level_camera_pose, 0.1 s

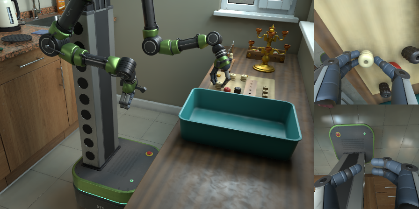R -126 634 1190, -12 99 3, -29 0 -96, 19, tips 0 -19 130, 12 18 131, -12 17 130. L 353 580 1380, 0 100 0, 64 0 -77, 32, tips 0 25 146, 12 -24 147, -12 -24 147. Base. Camera 1376, 1 46 89, 100 -3 0
R468658548488599503471500404019t500500500i500500500m500500500 L588645595500600500564500423032t500500500i500500500m500500500 B500500500

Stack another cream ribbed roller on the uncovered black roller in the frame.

R468658548488599503471499404019i500500499 L588645595500600500564500423014t500495500i500505500m500506500
